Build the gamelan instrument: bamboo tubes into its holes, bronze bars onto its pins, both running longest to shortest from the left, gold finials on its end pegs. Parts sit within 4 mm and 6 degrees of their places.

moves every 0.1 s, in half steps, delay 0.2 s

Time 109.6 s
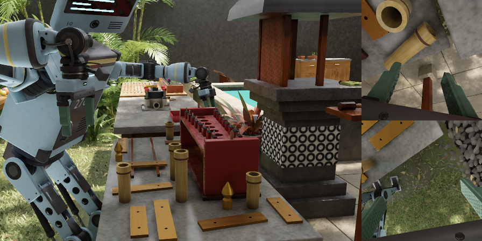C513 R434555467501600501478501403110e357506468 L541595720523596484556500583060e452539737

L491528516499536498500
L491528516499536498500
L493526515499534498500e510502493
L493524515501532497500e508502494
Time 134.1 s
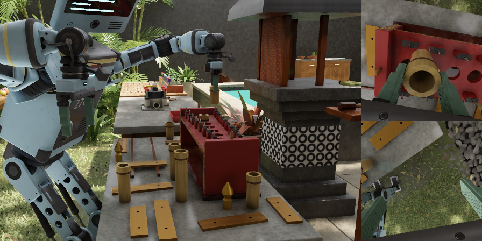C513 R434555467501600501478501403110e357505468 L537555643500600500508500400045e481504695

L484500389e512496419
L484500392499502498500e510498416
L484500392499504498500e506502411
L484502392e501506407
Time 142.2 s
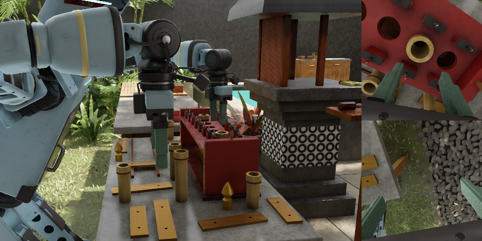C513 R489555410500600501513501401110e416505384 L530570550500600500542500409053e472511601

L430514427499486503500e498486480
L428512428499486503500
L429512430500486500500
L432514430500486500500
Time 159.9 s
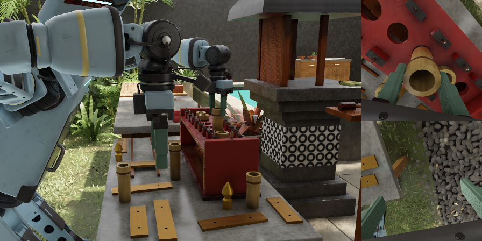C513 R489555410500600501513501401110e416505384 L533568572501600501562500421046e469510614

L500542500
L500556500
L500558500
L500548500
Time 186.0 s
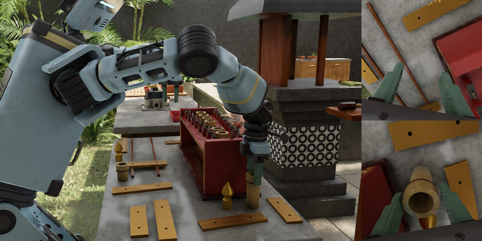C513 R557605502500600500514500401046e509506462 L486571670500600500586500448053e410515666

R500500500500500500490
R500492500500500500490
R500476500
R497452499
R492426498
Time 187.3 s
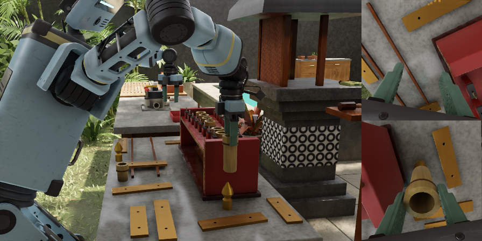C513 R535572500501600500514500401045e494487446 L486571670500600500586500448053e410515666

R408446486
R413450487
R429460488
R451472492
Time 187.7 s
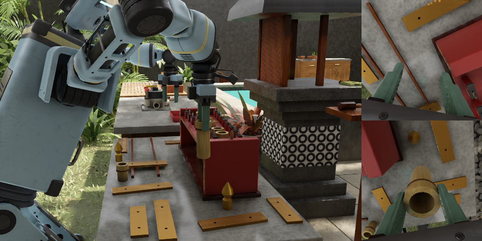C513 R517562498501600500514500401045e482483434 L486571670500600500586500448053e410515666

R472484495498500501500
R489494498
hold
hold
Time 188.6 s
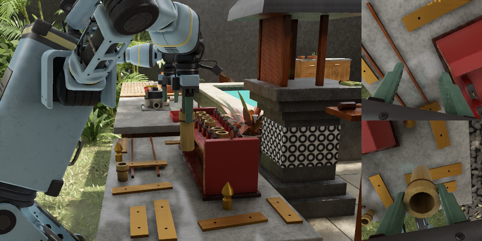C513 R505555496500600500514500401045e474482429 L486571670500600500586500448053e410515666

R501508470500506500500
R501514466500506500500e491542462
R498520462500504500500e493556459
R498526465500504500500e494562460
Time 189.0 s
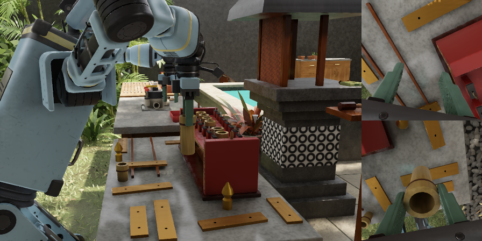C513 R505557491500600500510500400045e472486424 L486571670500600500586500448053e410515666

R493530473e501572466
R491530484499498498500e510582472
R493528493499496498500e517586479
R494526499500496500500e522588490
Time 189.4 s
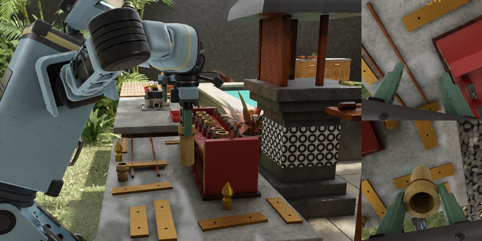C513 R504563484500600500508500400045e471500415 L486571670500600500586500448053e410515666

R494522502500494500500e521588495
R493520505500494500500e520582501
R494520509500494500500
R494522516500490500500
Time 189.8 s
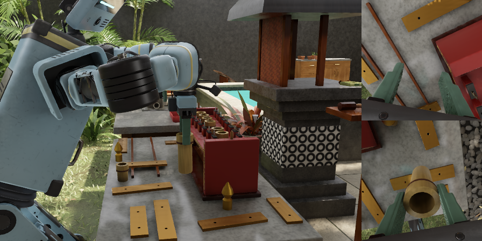C513 R503569484500600500512500401045e475519412 L487571670500600500586500448053e410515666

R493522522500488500500e526546516
R494522526500486500500e526540521
R494520533500482500500e531540524
R492518537500480500500e536540534
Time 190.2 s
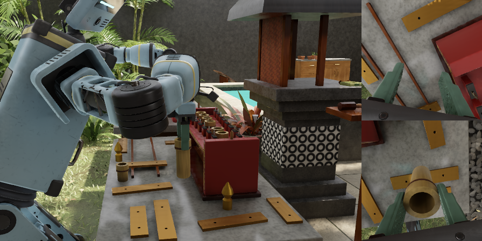C513 R502573488500600500520500402045e480532414 L486571670500600500586500448053e410515666

R493512539500480500500e536532534
R495510538500482500500e533526533
R497506534501484502500e528522529
R496502529503486501500e522514528
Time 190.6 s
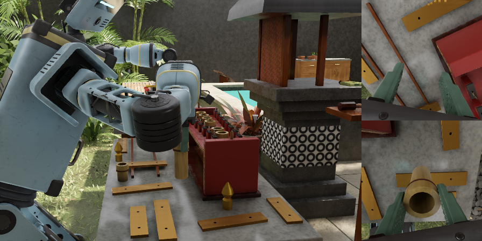C513 R500577497500600500535500406045e487540421 L486571670500600500586500448053e410515666

R497502524500488500500e520510522
R499500516500492500500
R498500508500496500500
hold
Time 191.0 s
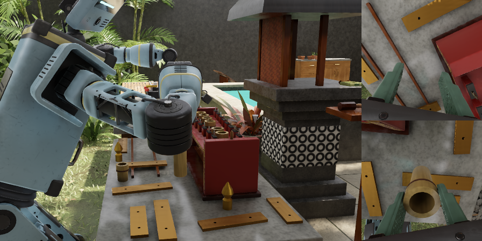C513 R499577503500600500544500410045e493544428 L486571670500600500586500448053e410515666

hold
R501496502
R504488509
R508476519500502500500e521496527
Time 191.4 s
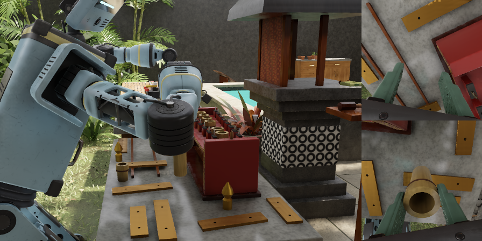C513 R499577503500600500545500411045e494544429 L486571670500600500586500448053e410515666

R515458536500504500500e536480541
R521440548500506500500e546464556
R524430559500506500500e548450566
R527426567500508500500e545440569
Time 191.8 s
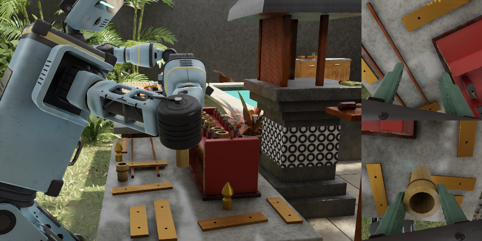C513 R502570509500600500543500410045e499543434 L486571670500600500586500448053e410515666

R530428572502508499500e537432571
R532438578503508501500e529430570
R535450585503510501500e522428575
R535462590500510500500e517430578
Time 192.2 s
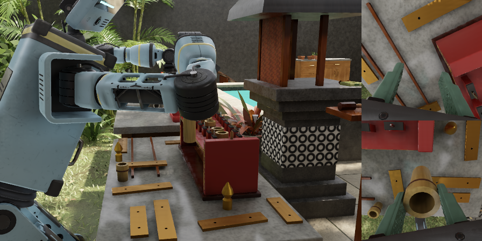C513 R508554524500600500538500407045e508530450 L486571670500600500586500448053e410515666

R539476595500510500500e509430579 Le498502501
R540488596502510499500e506446586
R541494598502510499500e505470591
R541500598502510499500e503486595
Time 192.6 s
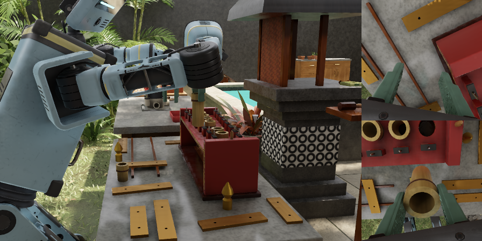C513 R516547544499600499530500405045e512514467 L486571670500600500586500448053e410515666

R539504599502512499500
R539504599502512499500
R539512599502510499500
R539520595502510499500
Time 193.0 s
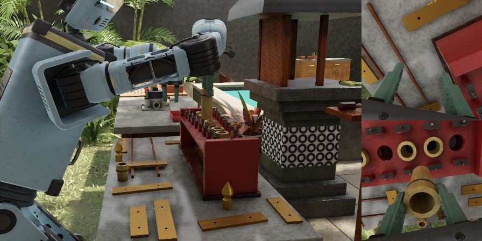C513 R525546565500600500522500402045e513509488 L487571670500600500586500448053e410515666

R531536576500508500500
R522552553500506500500
R512552528
R504542509
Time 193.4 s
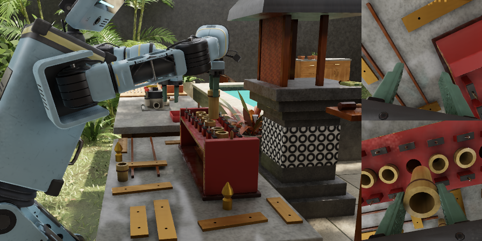C513 R532551583500600499515499401045e509511510 L486571670500600500586500448053e410515666

R501522502
hold
hold
R497512502
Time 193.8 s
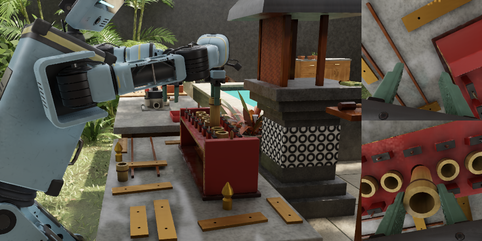C513 R533558586500600500514500401045e508516513 L487571670500600500586500448053e410515666

R495522506498500501500e498504508
R496524508
R497518507
R498518501
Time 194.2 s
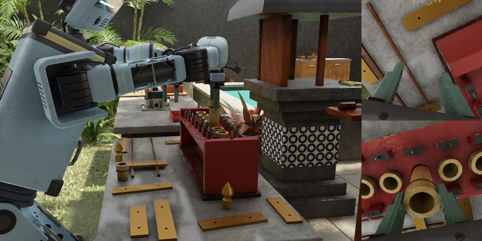C513 R532562587500600499514499401045e508517514 L486571670500600500586500448053e410515666

R500520500
R500528500
R500540500
R499558498
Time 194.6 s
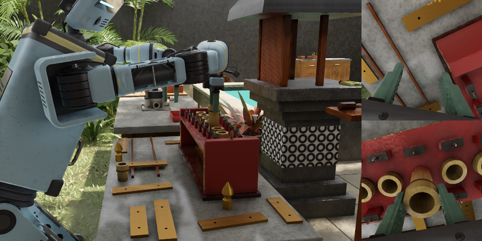C513 R532565587500600499514499401045e508519514 L486571670500600500586500448053e410515666

R499570498
R502562499
R500544500e501516502
R500528500
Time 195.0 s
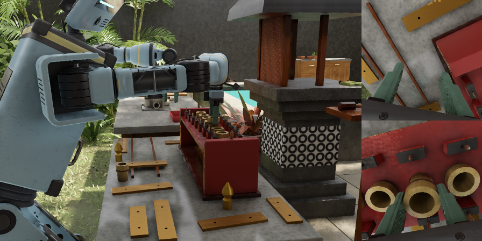C513 R532579587500600499514499401045e509525513 L486571670500600500586500448053e410515666

R498518501
R500510500
hold
R500502500
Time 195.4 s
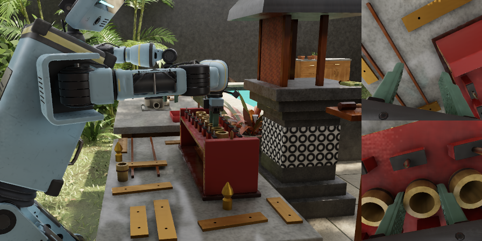C513 R532585587500600499514499401045e509528513 L486571670500600500586500448053e410515666

hold
R500502500500500500510
R500502500500500500508
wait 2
R500498500
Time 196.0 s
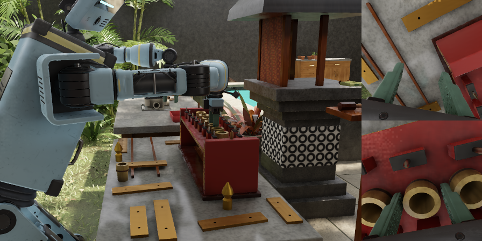C513 R532585587500600499514499401053e509529514 L486571670500600500586500448053e410515666

R500486500
R500468500
R496444498
R488430494
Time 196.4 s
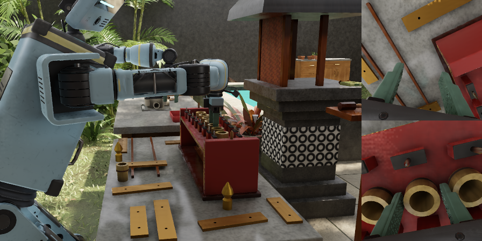C513 R532583587500600499514499401053e509528513 L486571670500600500586500448053e410515666

R468436486
R448456478500500500517e510470462
R430480468
R415504464
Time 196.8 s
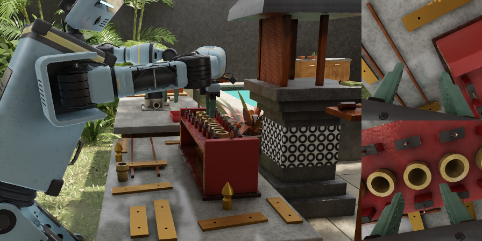C513 R529571586500600499514499401053e510522511 L486571670500600500586500448053e410515666

R407520464
R405530468e508512470
R406536473e505508479
R407540474
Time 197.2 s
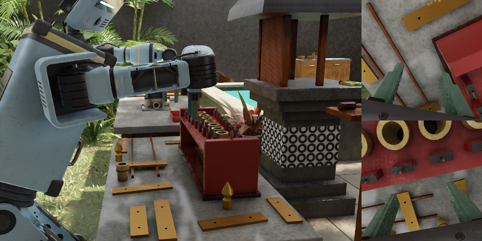C513 R511570579501600499514499401070e513520501 L486571670500600500586500448053e410515666

R410542475
R410542475
R408542476501500502500
R408542476
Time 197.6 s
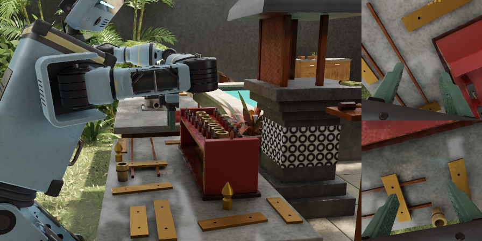C513 R489580572501600499514499401070e513523499 L486571670500600500586500448053e410515666

R411542477e496518522
R411540477e493516532
R410542475e490524538
R411542477e486530544
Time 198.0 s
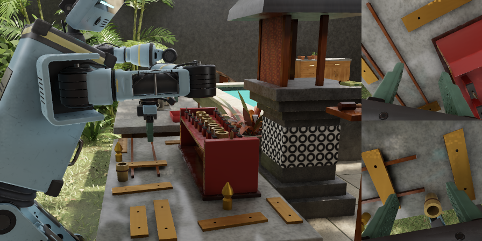C513 R469589567501600500514500401070e513528502 L486571670500600500586500448053e410515666

R419540478e485532542
R429538481e484532540
R450532488e487524531
R473524492
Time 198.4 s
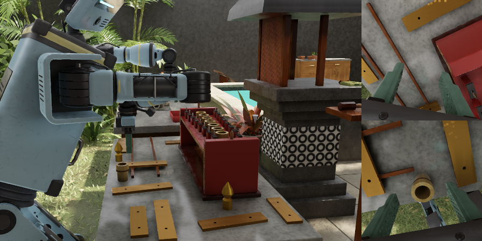C513 R450599562501600500514500401070e510534512 L486571670500600500586500448053e410515666

R491512497
R497504499
hold
hold
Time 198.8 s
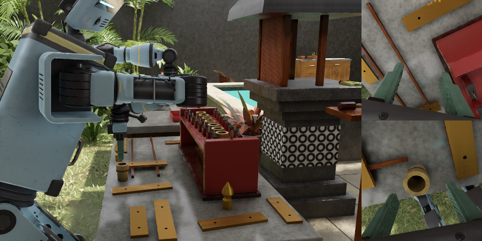C513 R445603561501600500514500401070e507538517 L486571670500600500586500448053e410515666

R502508503
R503520508
R502536511
R502546511
R502544506501500502500
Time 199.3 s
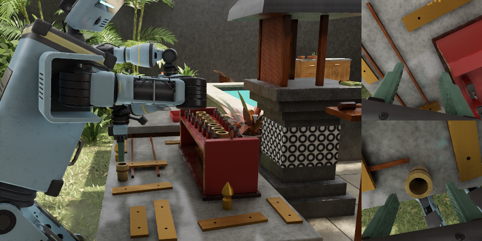C513 R445605562501600500514500401070e507539517 L486571670500600500586500448053e410515666

R499538503
R500528500
R499520498
R500510500
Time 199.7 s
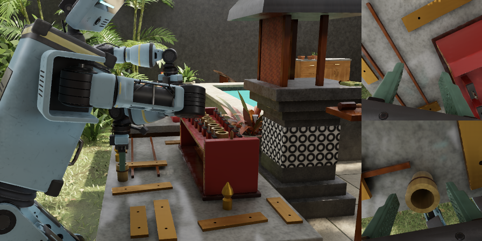C513 R445616563500600500514500401070e506546517 L486571670500600500586500448053e410515666

hold
hold
R500500500500500500460
R500500500500500500460
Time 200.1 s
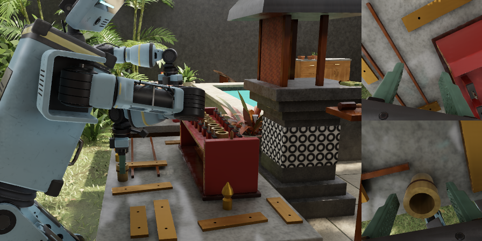C513 R445617563500600501514501401070e506547516 L486571670500600500586500448053e410515666

R500500500500500500460
R500500500500500500460
R500500500500500500490
R500500500500500500490
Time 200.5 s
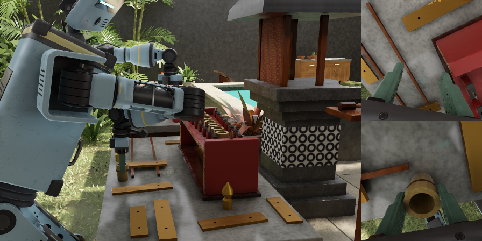C513 R445617563500600501514501401044e506547516 L486571670500600500586500448053e410515666

R500492500500500500490
R500478500e502480506
R504458499
R510440500
R527430496
R550426492
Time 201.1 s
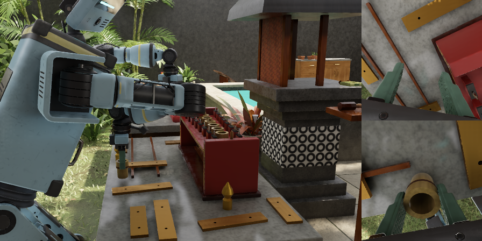C513 R446614563500600501514501401044e507544517 L486571670500600500586500448053e410515666

R566424491
R571424490499500498500
R571424490e515444441
R574424490e511446439
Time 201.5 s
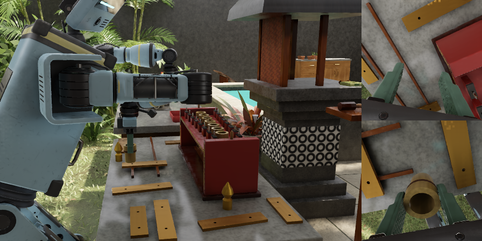C513 R455596562500600501514501401044e511533508 L486571670500600500586500448053e410515666

R574424490
R574426490
R575428492
R578434490
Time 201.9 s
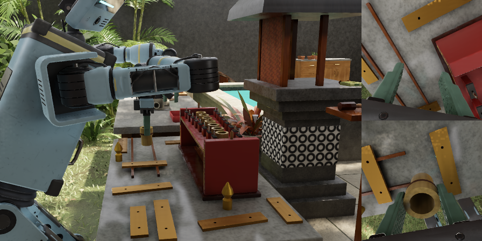C513 R471579559500600500514500401044e514522494 L486571670500600500586500448053e410515666

R585442485
R591452481
R595466476
R597478472
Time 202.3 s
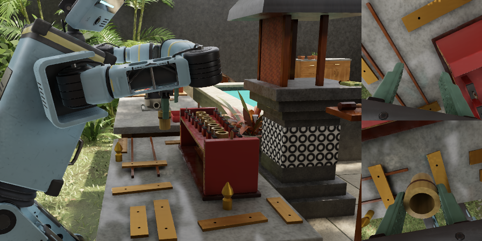C513 R486565557499600500514500401044e514516483 L486571670500600500586500448053e410515666

R598490469501500497500e496498456
R598498466
R600498465
R600500465
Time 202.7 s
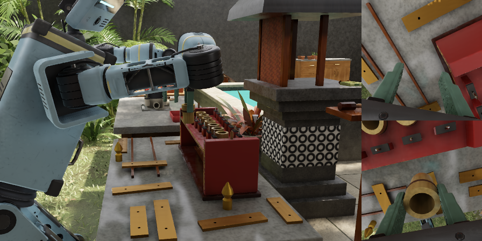C513 R510558550499600500514500401044e514516473 L486571670500600500586500448053e410515666

R594506467
R582512470
R558524479
R531542488e501516494
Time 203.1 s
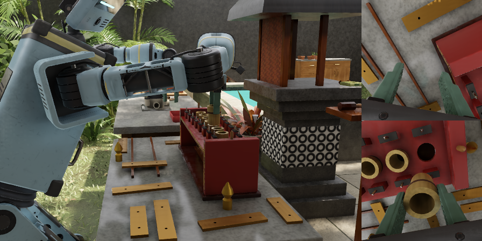C513 R531559542499600500514500401044e513518468 L486571670500600500586500448053e410515666

R512550496e500514493
R503542501
R498528501
R498512501
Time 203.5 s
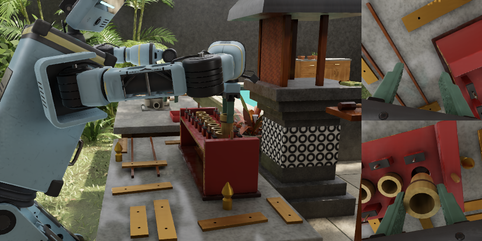C513 R540566539500600500514500401044e513521466 L486571670500600500586500448053e410515666

hold
hold
R498512501
R498524504
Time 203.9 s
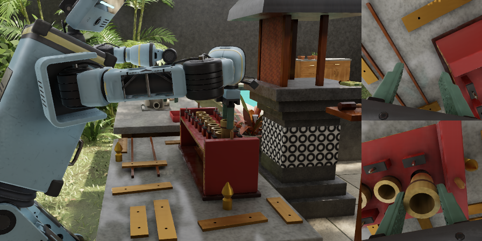C513 R540570539500600500514500401044e513523466 L486571670500600500586500448053e410515666

R498526504
R498522501501500502500
R500522500
R500524500
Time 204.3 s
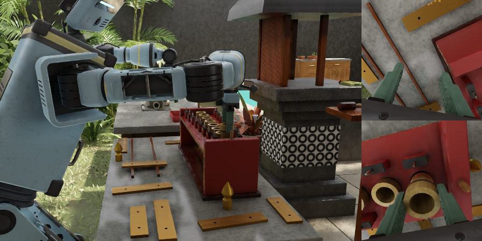C513 R539574540500600500514500401044e513525466 L486571670500600500586500448053e410515666

R500532500
R500538500
R500534500
R500522500
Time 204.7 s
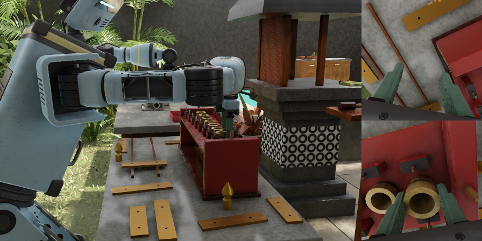C513 R539580540499600501514501401044e514527466 L486571670500600500586500448053e410515666

hold
hold
R500502500500500500510
R500502500500500500509
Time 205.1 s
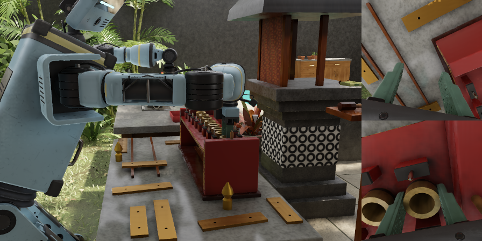C513 R539585540499600500514501401044e514530466 L486571670500600500586500448053e410515666

hold
hold
R500496500
R500484500
R502466499
